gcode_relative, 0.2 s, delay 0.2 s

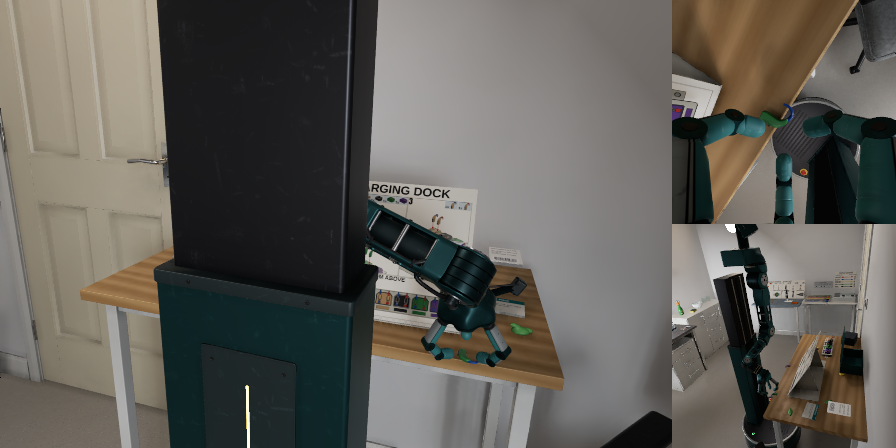R 178 -228 25, 33 -7 -94, -94 -3 -33, 44, tips 0 -30 136, 26 15 137, -26 15 137. Base. Camera -565 -222 446, 92 29 -27, 31 -95 3

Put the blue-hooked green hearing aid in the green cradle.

G91 G1 X3.0 Y1.5 Z-0.9 A9.9 B-5.0 C-12.2 S43.6
